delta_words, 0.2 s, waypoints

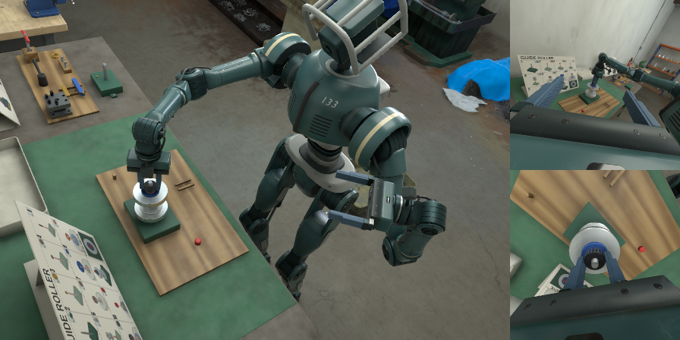R -163 921 774, 0 100 0, 100 0 2, 35. L 294 672 593, -96 7 26, 25 -6 97, 110. Base. Camera 1095, 11 72 69, 99 -15 0

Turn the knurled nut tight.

R right 0 tipaway 0 open 11 L right 0 B500500500
